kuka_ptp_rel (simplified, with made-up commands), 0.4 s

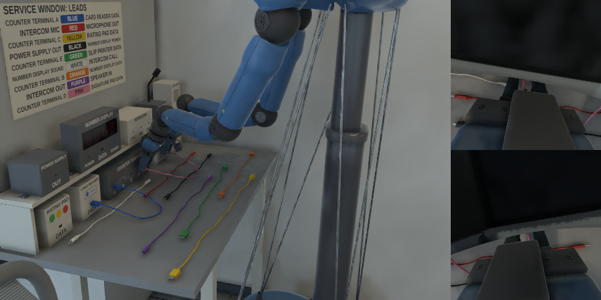R joints 8 9 90 2 -74 -5, 580 -275 52, 42 -2 -91, -5 -100 0, 29. L joints -35 25 66 -14 -70 34, 591 -77 52, 43 -3 -90, -5 -100 1, 29. Torso joints 734. Base. Camera -77 1392 655, 22 -92 -32, -97 -24 1

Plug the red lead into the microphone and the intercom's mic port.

R: PTP_REL {A1 0.72, A2 -7.99, A3 16.98, A4 -0.37, A5 -9.00, A6 1.04}
R: GRIP(21.8)
L: PTP_REL {A1 -3.87, A2 -8.07, A3 19.33, A4 -1.30, A5 -12.53, A6 2.39}
L: GRIP(21.8)
